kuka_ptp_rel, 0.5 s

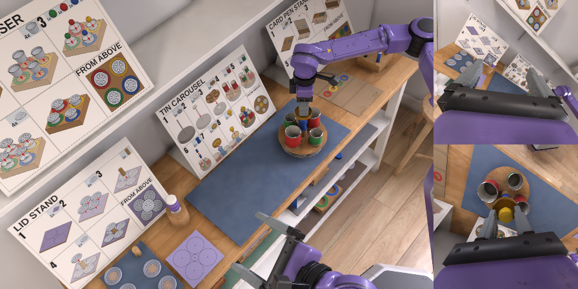R joints 122 80 61 105 60 111 162, 460 -421 197, 0 0 -100, -9 100 0, 37. L joints 152 77 57 130 69 41 55, 519 183 478, 83 -49 -26, -35 -83 44, 94. Torso joints 756. Camera 423 466 1173, 24 -57 -79, -97 -20 -15

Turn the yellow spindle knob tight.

R: PTP_REL {A1 1.57, A2 -0.20, A3 -1.81, A4 -0.08, A5 0.52, A6 -0.42, A7 -28.16}
